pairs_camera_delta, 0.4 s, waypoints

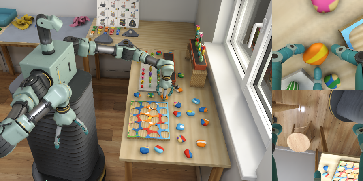R -311 195 1208, -2 78 63, 40 -57 72, 142, tips 0 -82 147, 71 41 147, -71 41 147. L 192 36 1804, -2 78 63, -12 62 -77, 60, tips 0 38 147, 33 -19 147, -33 -19 147. Base. Camera 1181, 2 -78 -63

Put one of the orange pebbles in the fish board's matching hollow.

L: position x=+0 y=+5 z=+4 grip=+1 thumb thumb_x=+0 thumb_y=+0 thumb_z=+0 index index_x=+0 index_y=-1 index_z=+0 middle middle_x=+0 middle_y=-1 middle_z=+0
